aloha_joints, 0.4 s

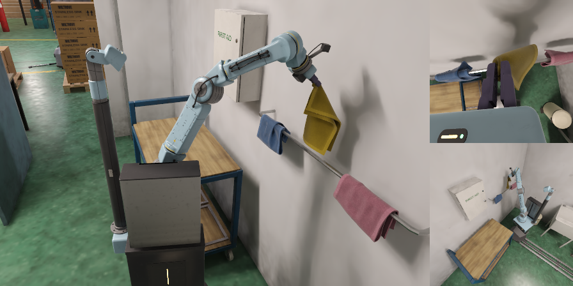R joints 78 23 -56 47 23 97 109, -37 -555 1492, 15 -73 -67, -97 -25 5, 6. Torso joints 558. Base. Camera -996 -64 1794, 87 -12 -48, -12 -99 3
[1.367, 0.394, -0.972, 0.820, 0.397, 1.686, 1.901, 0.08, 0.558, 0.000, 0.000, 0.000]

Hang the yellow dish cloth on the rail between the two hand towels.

[1.515, 0.557, -0.925, 0.620, 0.633, 1.547, 2.012, 0.00, 0.558, 0.000, 0.000, 0.000]
